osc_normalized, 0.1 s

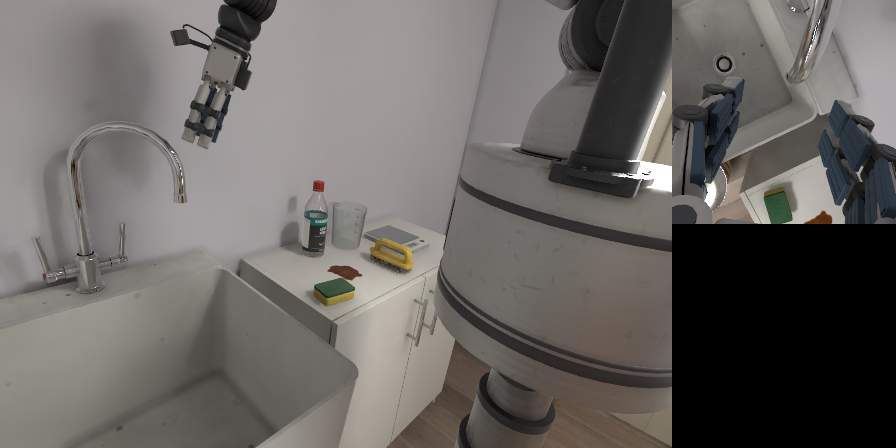R 594 264 410, 19 26 -95, 79 -61 0, 72. Camera -77 596 509, 63 -70 -34, -71 -70 10

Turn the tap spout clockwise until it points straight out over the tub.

[0.047, -0.002, -0.011, -0.002, 0.003, 0.013, -0.20]
